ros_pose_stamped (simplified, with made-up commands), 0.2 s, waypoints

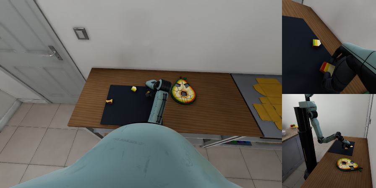R 598 -30 900, -1 1 -100, 91 42 0, 19, tips 23 29 129, 23 82 131, 8 54 76, -13 51 68. Base. Camera 100 5 1632, 55 4 -83, 7 -100 0
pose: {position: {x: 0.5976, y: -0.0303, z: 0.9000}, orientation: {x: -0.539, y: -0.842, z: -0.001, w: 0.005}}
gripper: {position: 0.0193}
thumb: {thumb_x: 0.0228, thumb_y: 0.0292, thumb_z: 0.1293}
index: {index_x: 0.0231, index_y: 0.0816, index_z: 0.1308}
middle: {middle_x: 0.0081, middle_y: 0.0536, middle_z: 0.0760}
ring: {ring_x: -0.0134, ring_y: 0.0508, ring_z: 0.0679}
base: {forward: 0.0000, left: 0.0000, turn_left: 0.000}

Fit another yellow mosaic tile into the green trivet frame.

pose: {position: {x: 0.6090, y: -0.0440, z: 0.8999}, orientation: {x: -0.673, y: -0.739, z: 0.001, w: 0.001}}
gripper: {position: 0.0042}
thumb: {thumb_x: 0.0234, thumb_y: 0.0402, thumb_z: 0.1248}
index: {index_x: 0.0249, index_y: 0.0695, index_z: 0.1258}
middle: {middle_x: 0.0082, middle_y: 0.0537, middle_z: 0.0759}
ring: {ring_x: -0.0134, ring_y: 0.0504, ring_z: 0.0686}
base: {forward: 0.0001, left: 0.0000, turn_left: 0.000}
